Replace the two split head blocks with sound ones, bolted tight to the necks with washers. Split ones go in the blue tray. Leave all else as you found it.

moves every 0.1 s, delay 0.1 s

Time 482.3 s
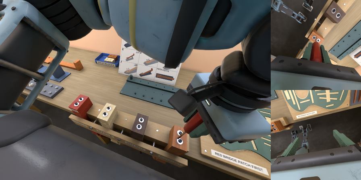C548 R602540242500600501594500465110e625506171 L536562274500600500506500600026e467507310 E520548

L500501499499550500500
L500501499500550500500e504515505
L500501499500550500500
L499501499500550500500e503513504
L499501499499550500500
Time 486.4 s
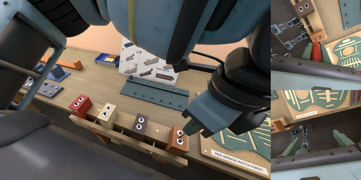C548 R602540242500600501594500465110e625506171 L536561274500600500580500560026e466504309 E520548

L501499501500449500500e497483490
L501499501500449500500
L500500501500450500500
L500500501501450500500e498491494
L499499501501449500500e499497498
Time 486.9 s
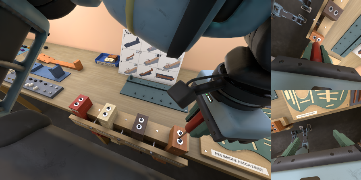C548 R602540242500600501594500465110e625506171 L536561274500600500497500600026e465495304 E520548

L499500501500449500500e499501501
L499500501500451499500e498499500
L500501500500467500500
L500502500500486500500e501503502
L500504500e502509506
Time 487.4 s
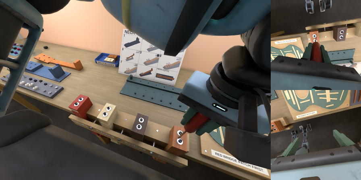C548 R602540242500600501594500465110e625506171 L536561274500600500423500564026e464494303 E520548

L500504500e503510506
L500502500e501506504
hold
hold
hold
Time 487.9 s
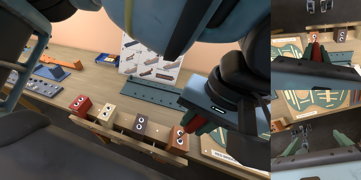C548 R602540242500600501594500465110e625506171 L536562274500600500421500562026e465497305 E520548

hold
L500500500500520500500
L500500500500541500500
L501501500500549500500e503516509
L501501499500549500500
L500501499500549500500
